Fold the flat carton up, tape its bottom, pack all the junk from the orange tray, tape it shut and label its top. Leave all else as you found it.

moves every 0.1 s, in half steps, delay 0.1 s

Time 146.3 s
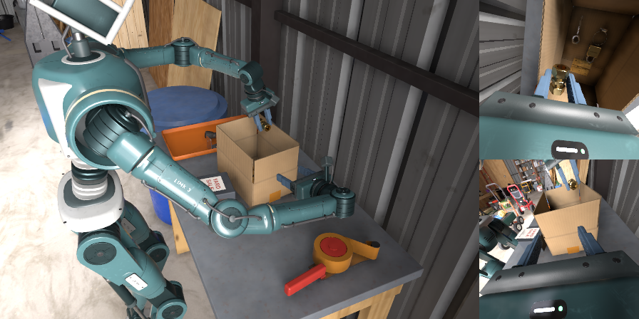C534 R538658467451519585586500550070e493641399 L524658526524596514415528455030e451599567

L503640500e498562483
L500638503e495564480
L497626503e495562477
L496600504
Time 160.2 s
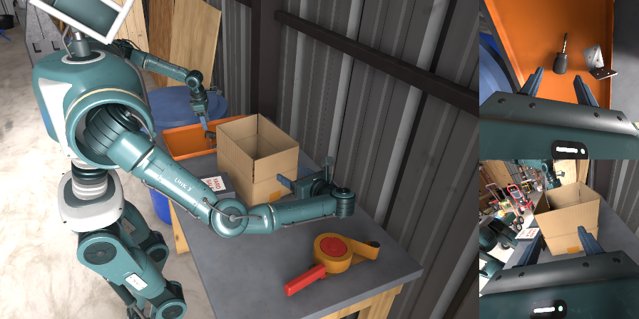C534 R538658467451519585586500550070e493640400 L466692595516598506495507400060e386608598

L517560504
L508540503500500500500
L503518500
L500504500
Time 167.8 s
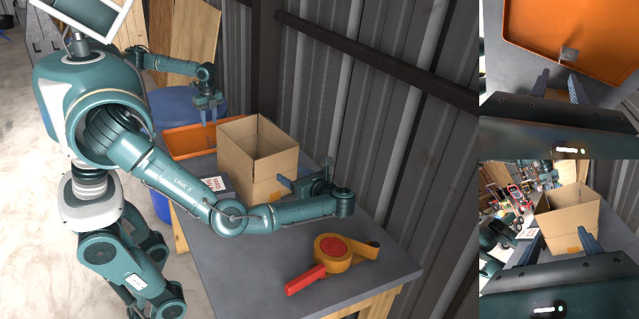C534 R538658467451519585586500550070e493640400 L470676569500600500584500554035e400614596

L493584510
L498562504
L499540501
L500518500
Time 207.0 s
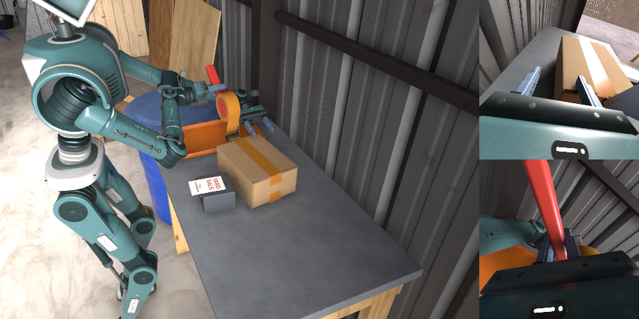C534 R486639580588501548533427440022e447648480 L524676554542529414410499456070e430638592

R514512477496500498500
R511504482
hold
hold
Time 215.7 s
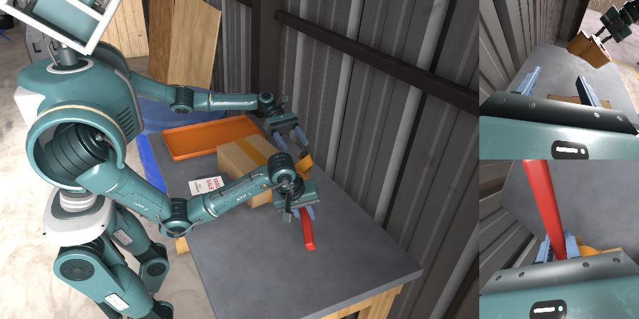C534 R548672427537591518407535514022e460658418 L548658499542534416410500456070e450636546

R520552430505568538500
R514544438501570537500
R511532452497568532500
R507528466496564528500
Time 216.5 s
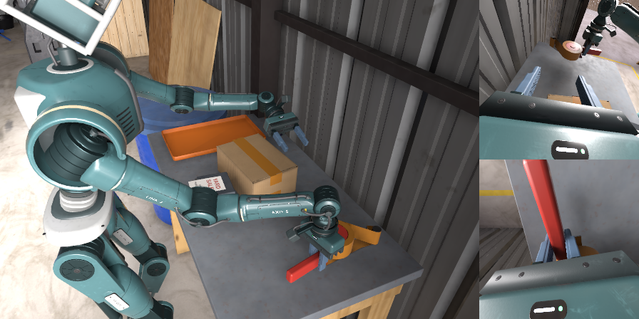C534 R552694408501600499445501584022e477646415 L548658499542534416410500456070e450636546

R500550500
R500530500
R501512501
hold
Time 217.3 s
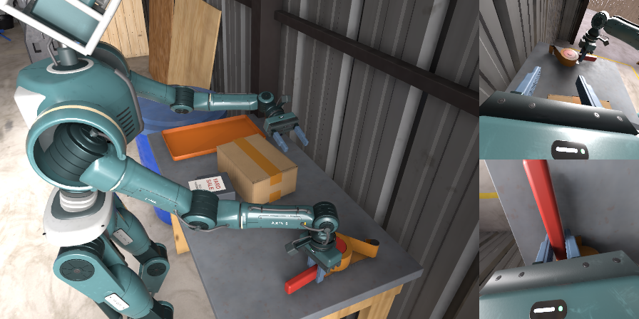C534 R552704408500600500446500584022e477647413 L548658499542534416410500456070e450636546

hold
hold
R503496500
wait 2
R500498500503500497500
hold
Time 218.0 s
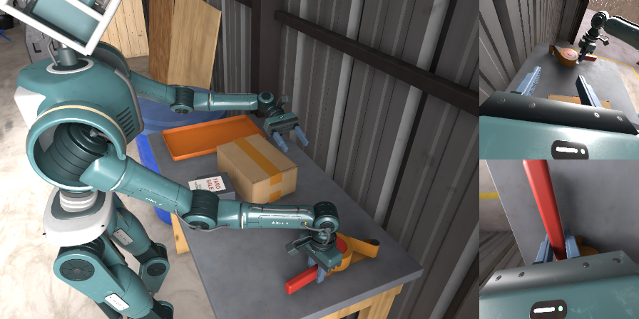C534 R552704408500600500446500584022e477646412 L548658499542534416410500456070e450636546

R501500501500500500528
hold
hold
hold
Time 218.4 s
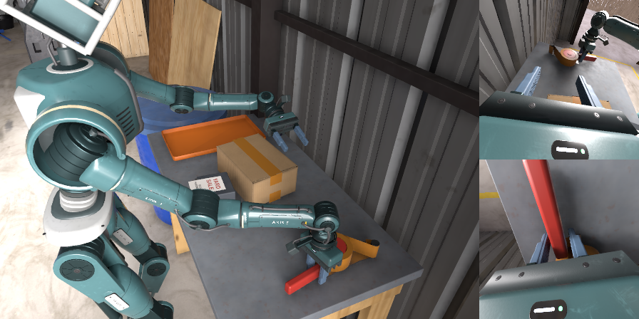C534 R553704408501600500446500584040e477646412 L548658499542534416410500456070e450636546

hold
hold
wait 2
R500458500
R500418500
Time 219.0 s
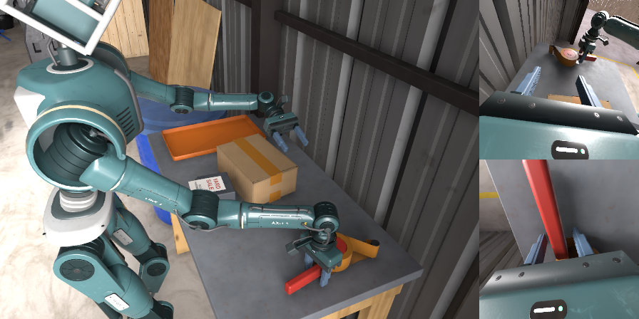C534 R553704408501600500446500584050e477646412 L548658499542534416410500456070e450636546

R500398500
R499408501e511482517
R500442500
R500480500
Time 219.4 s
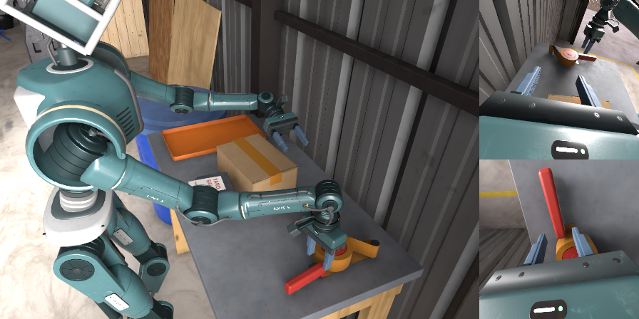C534 R552685408501600500446500584050e478644415 L548658499542534416410500456070e450636546

hold
hold
hold
hold
R503500500
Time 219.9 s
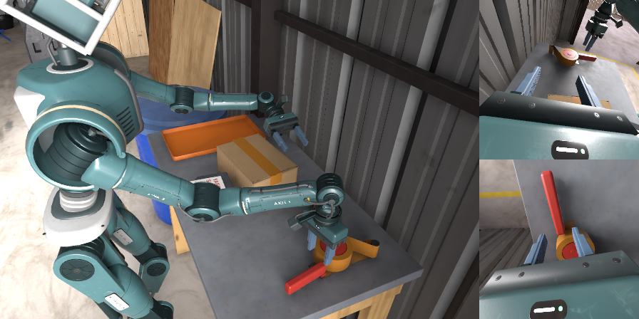C534 R552683408501600500446500584050e478643416 L548658499542534416410500456070e450636546

R507494499500500497500
R514484501502500493500e503500489
R524474502500500489500e508498479
R534464501501498486500e513494472
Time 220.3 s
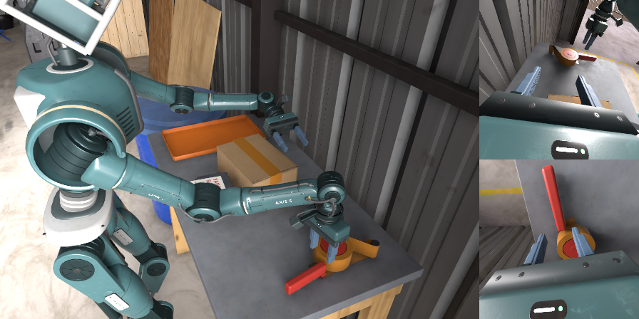C534 R555681408504600501446502584050e479643415 L548658499542534416410500456070e450636546

R539456505501498483500e516492467
R541450509501498483500e517490460
R538450514501496483500e518488454
R532454517502494485500e516486450
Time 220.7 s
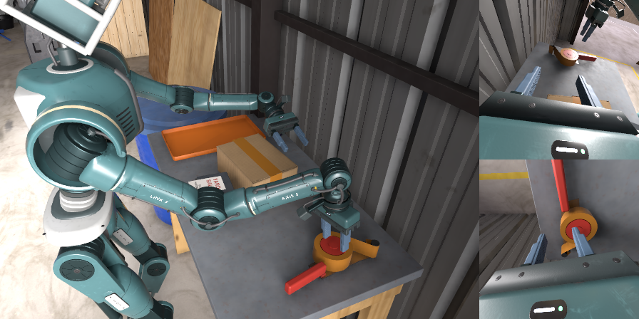C534 R563671410516599501445508583050e482641408 L548658499542534416410500456070e450636546

R523462517503494489500e515484445
R513472518502494493500e514480441
R502488514501496499500e511480441
R491500511503496503500e508480441
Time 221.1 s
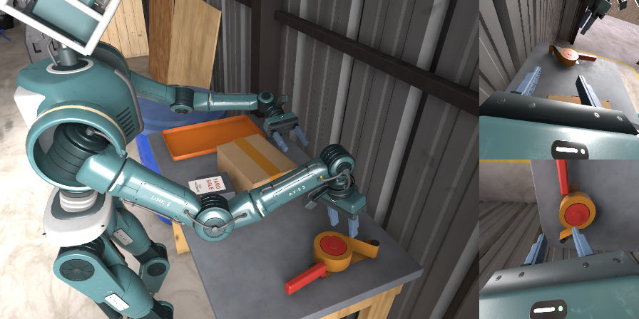C534 R567664414523597502442512581050e486638397 L548658499542534416410500456070e450636546

R481512503501498507500e505480441
R472522496501500513500e502480443
R466530490501502516500e501480448
R465532486499504517500e498482453
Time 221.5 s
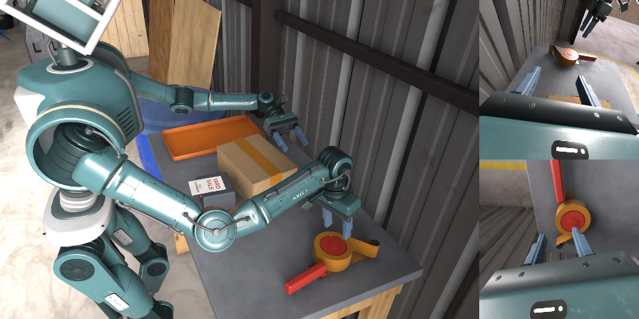C534 R562667414516599502441508581050e487633384 L548658499542534416410500456070e450636546

R464532481499506517500e498482456
R465530480499506517500e494486464
R470524482499506514500e496488471
R478518485498504510500e497490479
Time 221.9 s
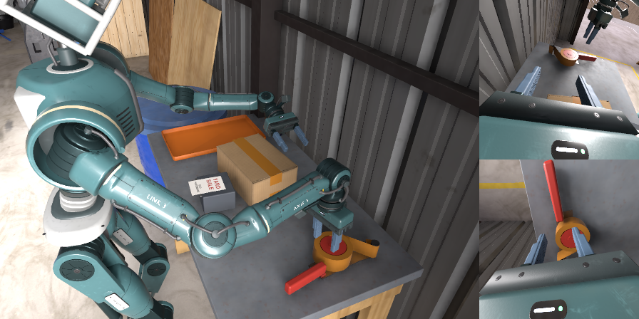C534 R555674410505600501444502583050e487630375 L548658499542534416410500456070e450636546

R486510491500502506500e499494487
R494504497
hold
hold
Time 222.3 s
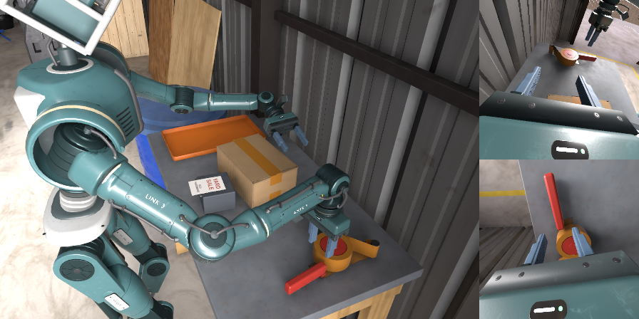C534 R552676408501600501445500584050e486629372 L548658499542534416410500456070e450636546

R500496500 L475504482486490526470
R500492500 L448506461475482553500
R500488500 L420510443472480558500
R500486500 L404510428474482554500e432530541
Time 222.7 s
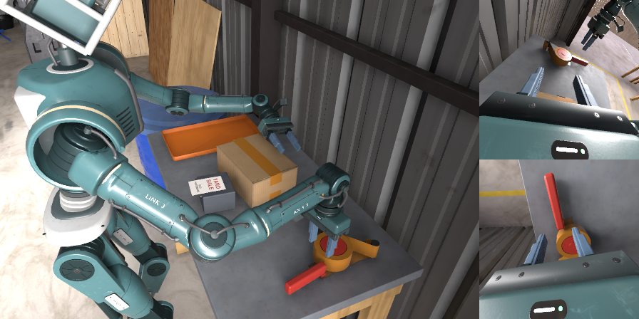C534 R552674408501600501445500584050e486628372 L540658494541534415418474450054e445639549

R500484500 L395514420477484551500
R500484500 L396512422480486546500
R500484500 L396512422481486542500
R500484500 L396512422480486540500
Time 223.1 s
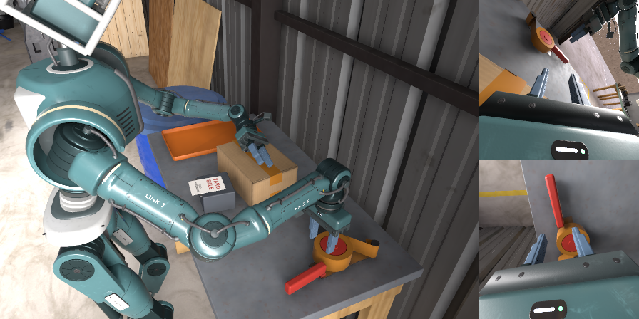C534 R552671408501600501445500584050e487627372 L518661477538535415440439448040e431644557

R500486500 L396512422481486542500
R500486500 L397512423481486542500
R500486500 L396512422478486547500
R500486500 L397512423476484554500
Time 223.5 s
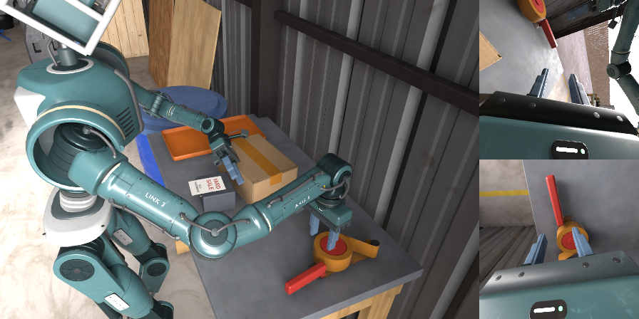C534 R552668408501600501445500584050e487626371 L496664461537534414467418453040e422647560

R500488500 L414510435476482560500
R500490500 L436508450476480560500
L464504473484486539500
hold
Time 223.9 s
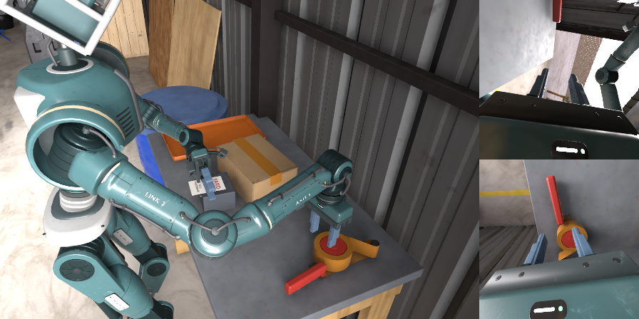C534 R552666408501600501445500584050e488625371 L479665448534534412509406467040e414654555

L500500500500500503500
hold
hold
B500500501
B500501508
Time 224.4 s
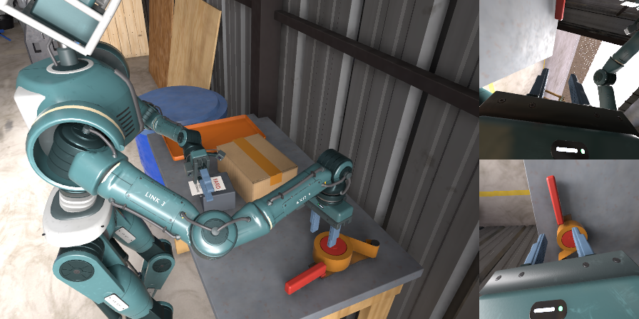C534 R552666408501600501445500584050e488625371 L479665448534534412512406468040e413655554

B499503521
R501498501 B497506536
B496508549
B495510560
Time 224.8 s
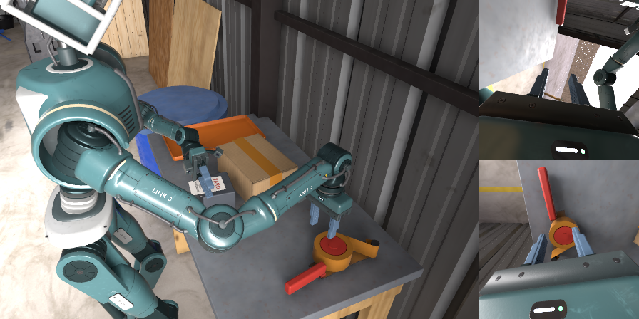C534 R554666418501600501441500580050e491625378 L478665453539534415514406469040e406655556

B494512567
B494513572
B494512573
B494512572
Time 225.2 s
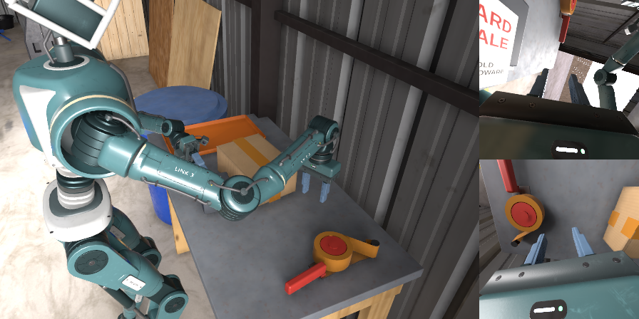C534 R554666453501600501426500567050e500625402 L472665473555534424520406472040e382655560

B495511565
B496509557
B497507546
B497506533
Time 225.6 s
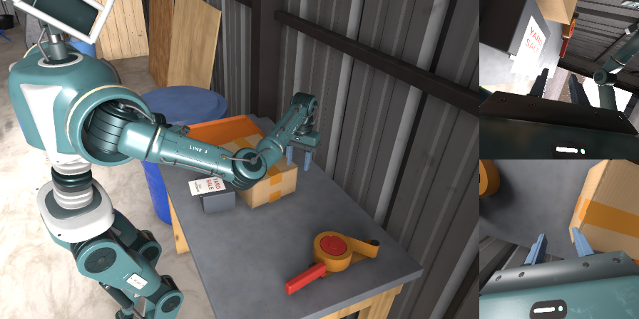C534 R546665488501600501414500551050e504625427 L463665492569534436525406476040e357655559

B499503517
hold
R501502499
hold
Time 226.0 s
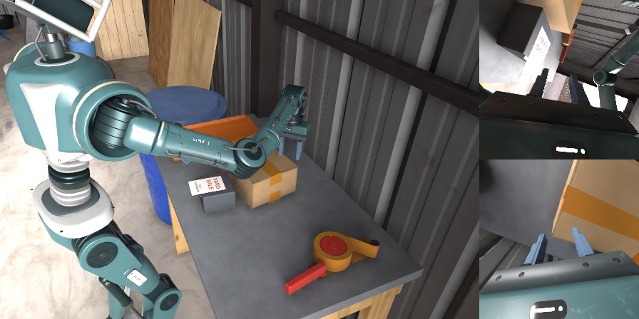C534 R543665499501600501411500546050e505625435 L459665498573534440526406478040e349655557

hold
hold
hold
hold
L484534468495500494500
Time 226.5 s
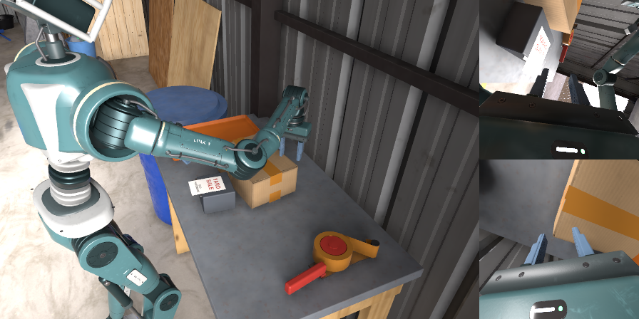C534 R543666499501600501411500546050e505625435 L459665497573534440526406478040e350655557

L470566438488500487500
L468570432488500487500
L475554447491500487500
L479548454491500490500e502502496
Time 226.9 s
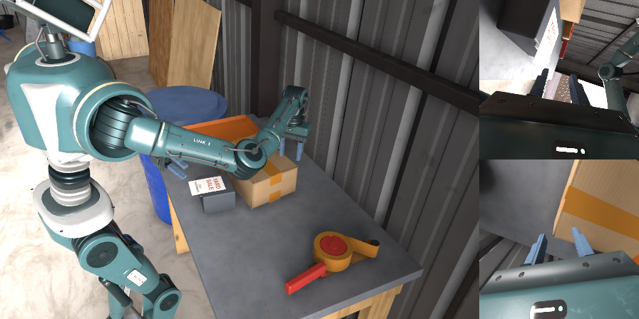C534 R543665499501600501411500546050e505625435 L455676487575525439520403484040e345658552

L491548470493500493500e502512482
L508540485495500491500e496526455
L519530494495500491500e494532440
L524516500e506522459
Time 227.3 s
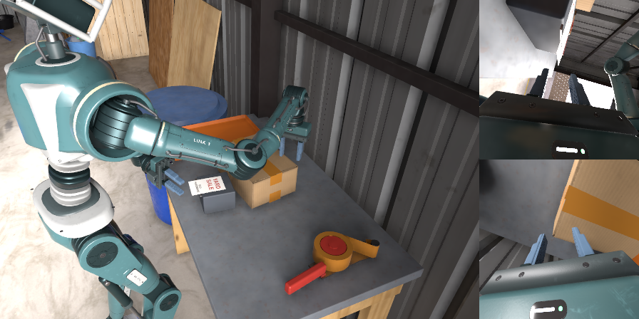C534 R543666499501600501411500546050e505625435 L454685481576517438513401490040e345661547

L528504507
L529500511500500500500
L524500508
hold
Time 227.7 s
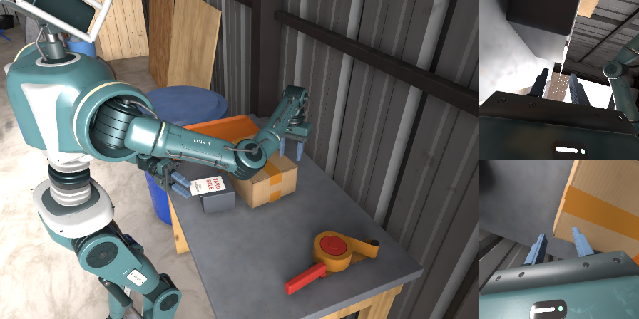C534 R543666499501600501411500546050e505625435 L459688482577514437511401491040e348665541

hold
L500500500
hold
L500500500500500500460
hold
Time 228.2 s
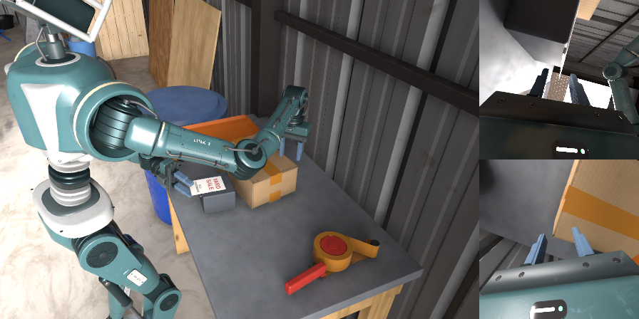C534 R543666499501600501411500546050e505625435 L461687482577514437511401491040e349665542

hold
hold
hold
hold
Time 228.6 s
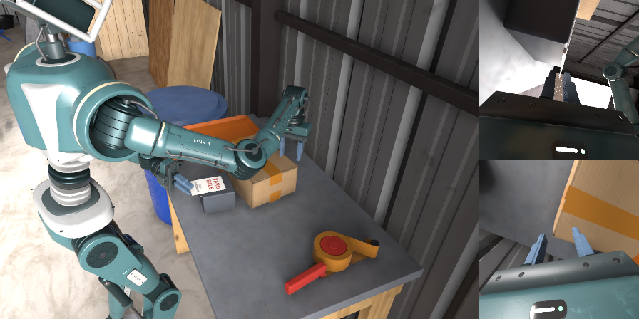C534 R543666499501600501411500546050e505625435 L461687482577514437511401491011e349665541

hold
hold
hold
hold
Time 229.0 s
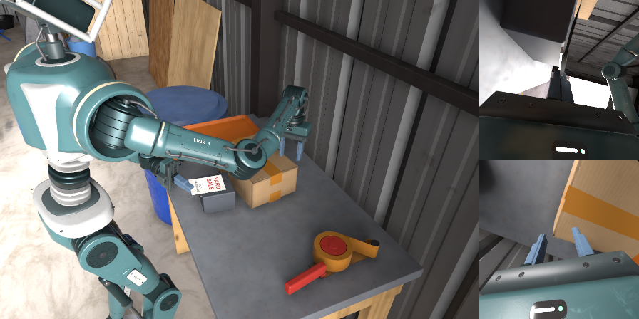C534 R543665499501600501411500546050e505625435 L461687482577513438510401491000e349665541

R500500500500500500480 L479504495
L459498488
L450486486
L457470488
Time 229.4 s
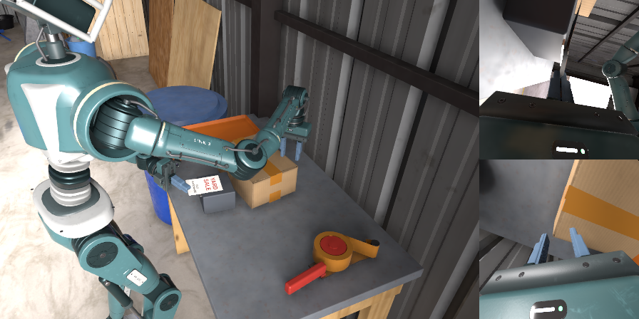C534 R543666499501600501411500546037e505625435 L457686481577514438510401491000e345664542

L472462493e499470552
L485460495e524462568
L492454494499502499500e550452584
R500500500500498500500 L494448497499500499500e574434595
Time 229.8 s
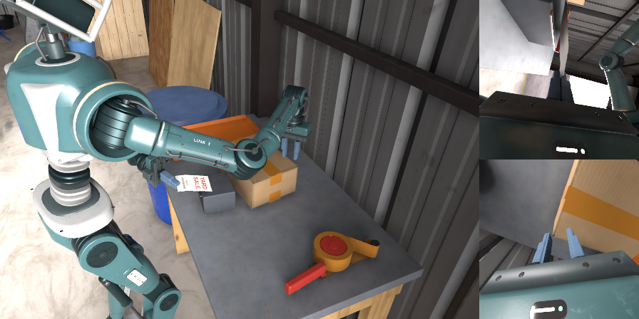C534 R543665499501600501411500546030e505625435 L450679479577514438511401491000e345658552

R500500500500496500500 L497442503e580424587
R500498503500488500500 L501440504
R497496508500466500500 L507442507500498500500
R491494514500444500500 L515452513500494500500
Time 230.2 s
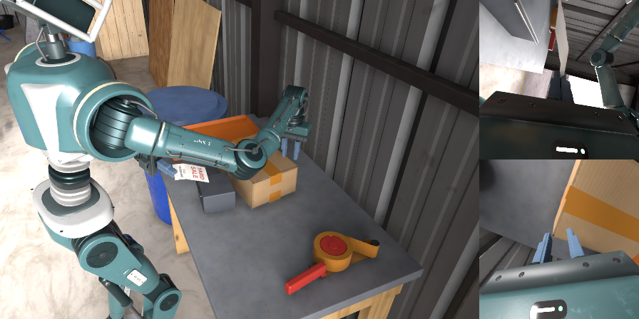C534 R543665499501600501409500542030e505625435 L449667479577514438511401491000e360643570

R486490523500432500500 L529462525500494500500
R482484533500426500500 L538470536500494500500
R478478542499424499500 L548476546500494500500
R474476548499424499500 L556480552500494500500
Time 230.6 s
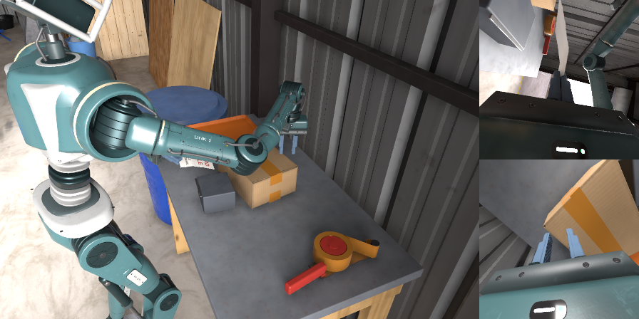C534 R540663504500600501400500496030e505623438 L455659484580514441511401492000e366635575

R471474554500424500500 L564484561500492500500
R468472559499424501500 L567490564500492500500
R466468561500422500500 L569494567500492500500
R465468562500422500500 L572496570501492499500
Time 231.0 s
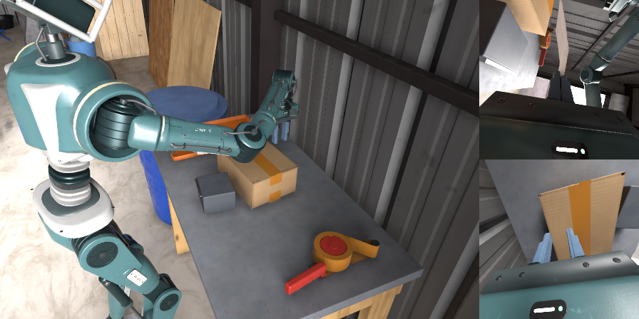C534 R534658515500600501418500443030e505618447 L467655496582514445512401492000e369631577

R466470561500424500500 L569498567500494500500
R468472559500424500500 L568500565500494500500
R469474555500424500500 L563502559500492500500
R474474551500424500500 L558504555500492500500
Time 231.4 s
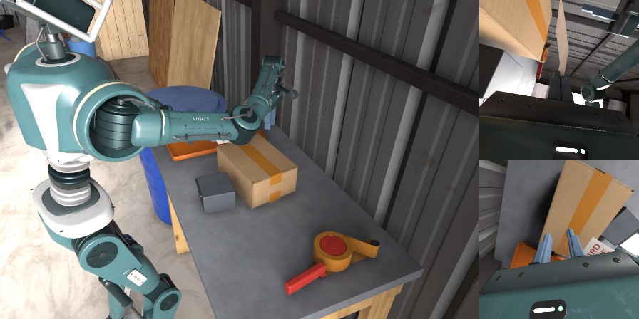C534 R527651528500600500462500407030e502612459 L483655511585514449512401493000e372633576

R477478543500426500500 L549504547500492500500
R480482535500424500500 L541504541500492500500
R486488526500422500500 L530502530500492500500
R491490519500430500500 L520502519500494500500
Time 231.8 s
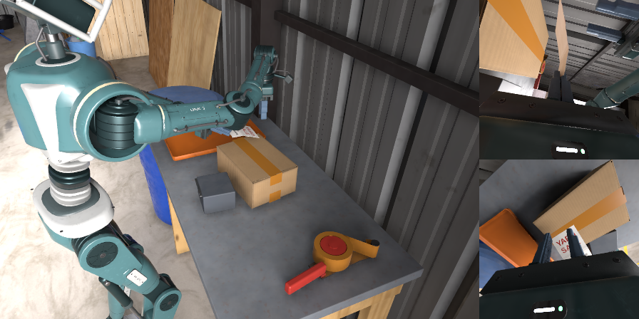C534 R521646538500600500518500402030e498607468 L494656522588514454513401494000e376636573

R495496510500458500500 L511500509
L503500503500498500500
hold
hold
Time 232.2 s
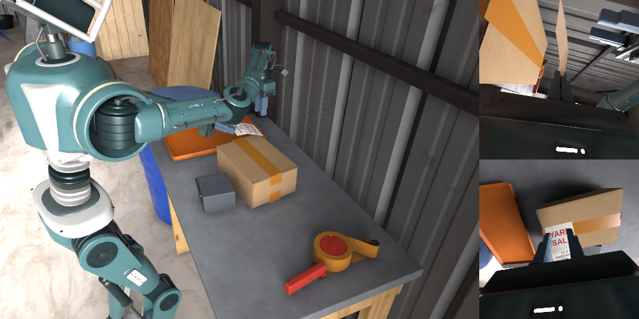C534 R520645540500600500549500413030e496605470 L496656524589514456513401494000e377636572

R485552498500496500500e503526486 L499538501500496500500
R469600496500492500500 L497570503501492499500
R469610493500494500500 L492576500500494500500
R478584493 L490552495500496500500
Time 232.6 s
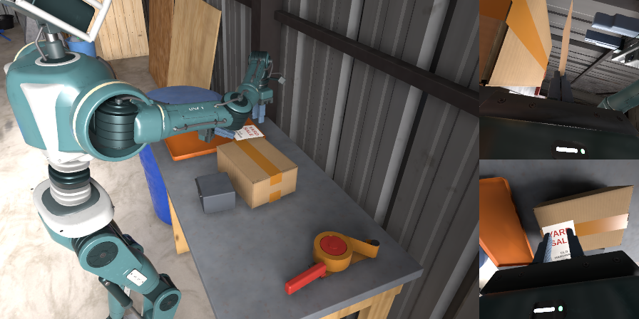C534 R517656540500600500551500414030e497610468 L496663524590514459513401494000e375643567

R485566492500498500500 L489538494
R489554494 L492526494
R493542495 L496514498
R494532497
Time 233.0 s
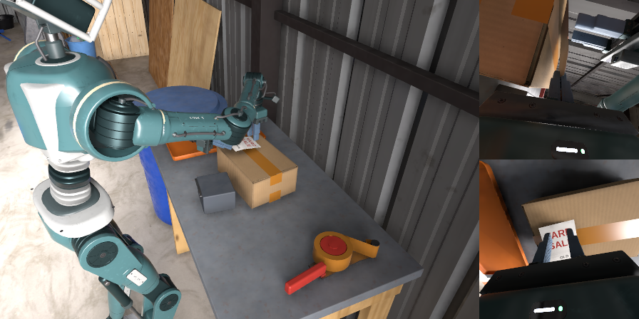C534 R513671538500600500553500415030e496619465 L494672524591514461513401494000e371651560

R499516499 L500500500
hold
R500500500
L500500500
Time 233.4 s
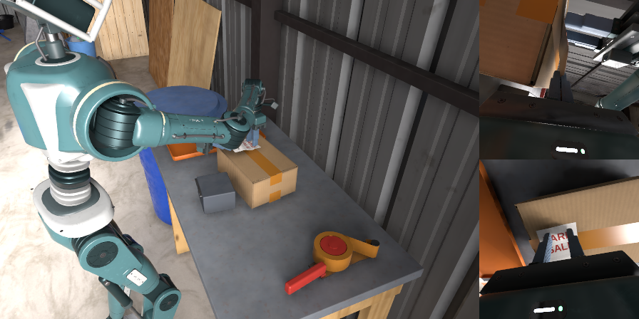C534 R513675538500600500552500415030e495621465 L494673523591514461513401494000e371652560

L500500500500500500510
L500500500500500500509
hold
hold
